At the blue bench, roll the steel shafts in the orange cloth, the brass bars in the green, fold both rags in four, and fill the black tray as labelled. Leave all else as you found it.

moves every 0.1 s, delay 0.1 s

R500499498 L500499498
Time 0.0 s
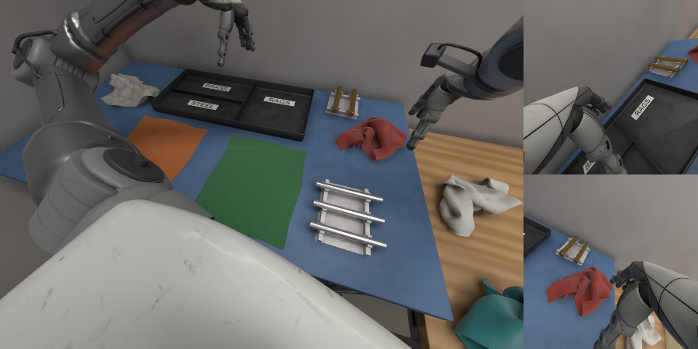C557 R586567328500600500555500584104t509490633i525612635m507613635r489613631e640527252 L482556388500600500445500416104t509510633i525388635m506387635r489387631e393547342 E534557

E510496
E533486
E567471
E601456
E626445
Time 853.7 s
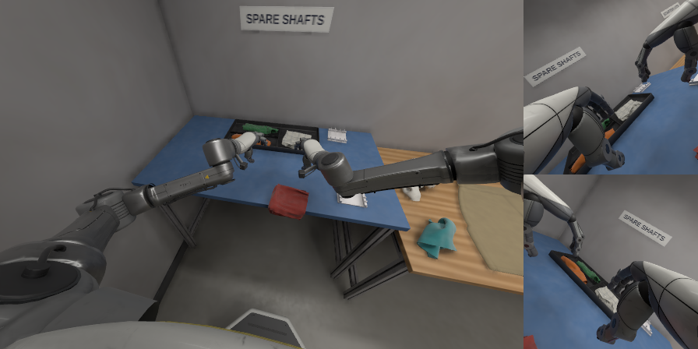C546 R540618387491587549484451585072t511507634i525595635m506595635r488596631e618547304 L496618396528587541450550429072t511493634i525405636m506404635r488404631e395604311 E512546

Le491475512
Le491471513
R500500497501500500500 L500500497e493479509
R500501492502500500500 L501501492502500499500e497496500
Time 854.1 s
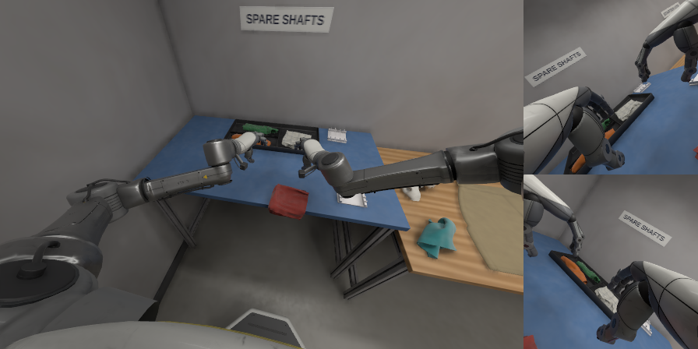C546 R540618387491587549484450585072t511507634i525595635m506595635r488596631e618547304 L496619396528587542450550429072t511493634i525405636m506404635r488404631e391594315 E512546

R500502483505500501500 L503502483504500497500
R500503475508501501500 L504504473506499495500
R499508466511501502500e509528491 L506508464509499494500
R499510459513501502500e510532489 L508510457511499493500
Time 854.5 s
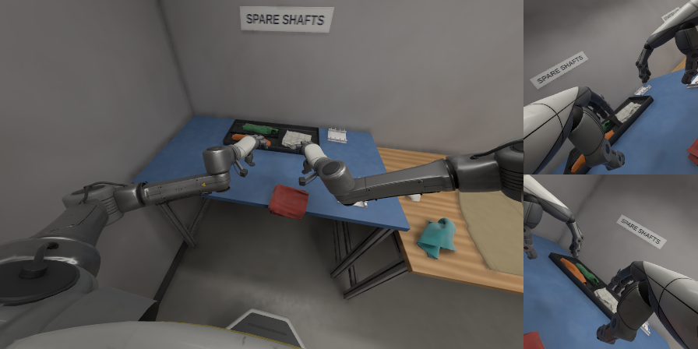C546 R540619382490584554485445582072t511507634i525595635m506595635r488596631e621551302 L497620390531583546453555431072t511493634i525405636m506404635r488404631e391600310 E512546

R499512454515500502500e509537487 L508511452512499492500
R499512452515501502500e506540487 L509512450513498491500
R498512452516501503500e503540488 L509512450513498491500
R498513452516501503500e500541488 L509513450513498491500
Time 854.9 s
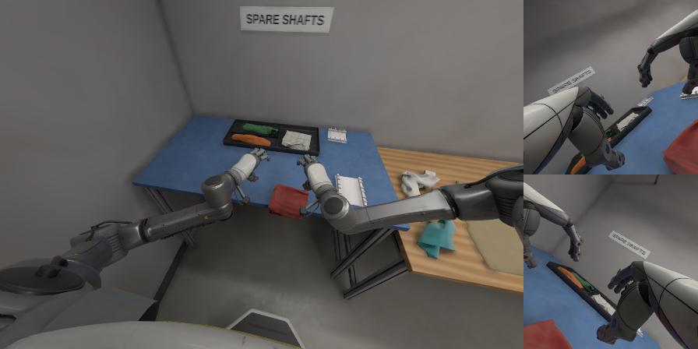C546 R539623363488569571488428568072t511507634i525595635m506595635r488596631e625569296 L501624370539569561462572442072t511493634i525405636m506404635r488404631e396627283 E512546

R498513455515500502500e497539488 L508512454513499491500
R497512461513500502500e496535489 L507512460511499492500e536536420
R497512465511501502500e494532490 L506512464510499493500e532524432
R495515468511501502500e491533491 L508516466509499494500e511509459
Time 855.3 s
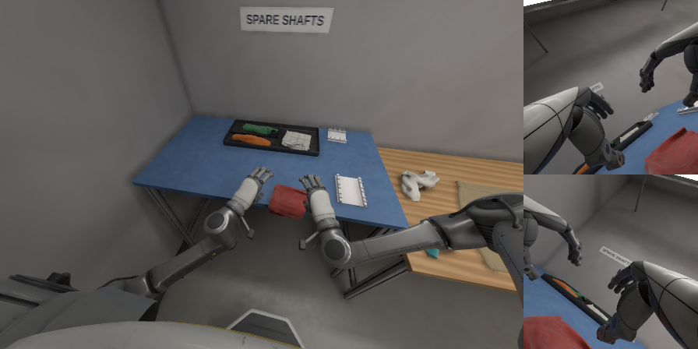C546 R539628347486553584491415553072t511507634i525595635m506595635r488596631e624584292 L504627354545553572472585455072t511493634i525405636m506404635r488404631e408642252 E512546

R493519470511501501500e490537489 L510523467508500495500
R490525472510500501500e489543481 L511527469508500495500
R489531476509500501500e488545477 L510531472507501495500
R490537481507500501500e487545474 L511536477506501496500
